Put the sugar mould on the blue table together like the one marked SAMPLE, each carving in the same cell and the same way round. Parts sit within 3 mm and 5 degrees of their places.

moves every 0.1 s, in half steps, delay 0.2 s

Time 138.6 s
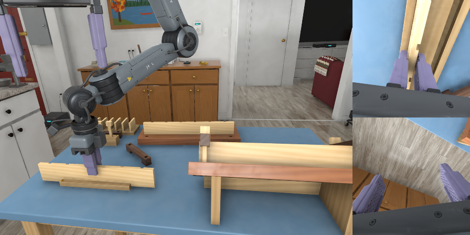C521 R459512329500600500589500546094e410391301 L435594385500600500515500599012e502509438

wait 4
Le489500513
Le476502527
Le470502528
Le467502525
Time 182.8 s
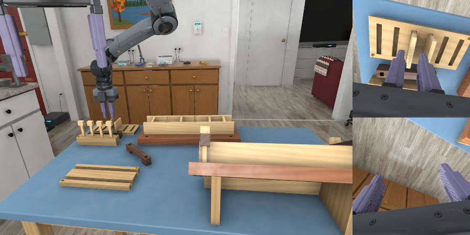C521 R459512329500600500589500546094e410391301 L420589481500600500599500485024e488489476

L500536500
L502528500500500500476
L500514498
hold
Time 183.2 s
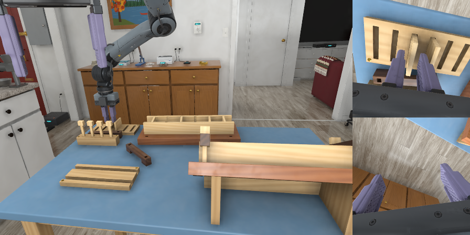C521 R459512329500600500589500546094e410391301 L420595481500600499599500486024e486491475

hold
hold
hold
hold
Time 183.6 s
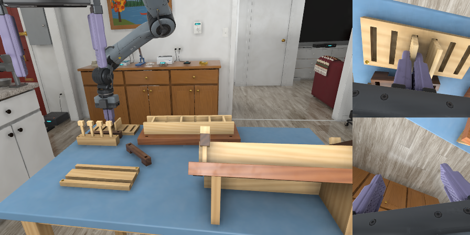C521 R459512329500600500589500546094e410391301 L420597481500600499599500486007e485492474

hold
L500484500e508500498
L502464500
L508436498
L517414496
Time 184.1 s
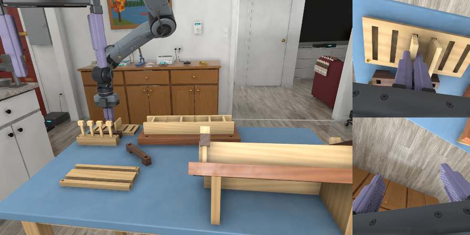C521 R459512329500600500589500546094e410391301 L420594481500600499599500486007e486492474

L554422484
L593446470500498498500
L618466459500496500500e611458474
L621476456498496500500
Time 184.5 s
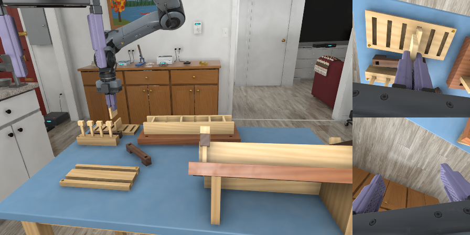C521 R459512329500600500589500546094e410391301 L428578479500600500599500486007e495485477

L621480456
L620480459500498500500
L621486458500496500500
L621494458500496500500
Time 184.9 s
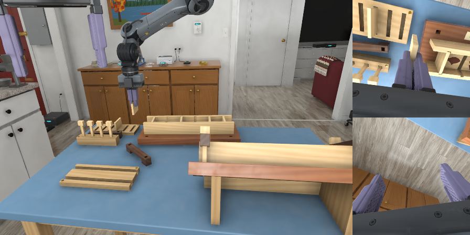C521 R459512329500600500589500546094e410391301 L455573470500600499599500488007e520474471

L612500463
L597506467500498500500
L561518480
L525526492
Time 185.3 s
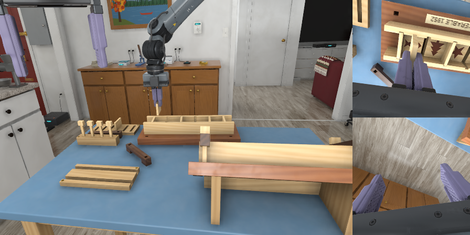C521 R459512329500600500589500546094e410391301 L480571462500600500600500490007e538455462

L506520499
hold
hold
hold
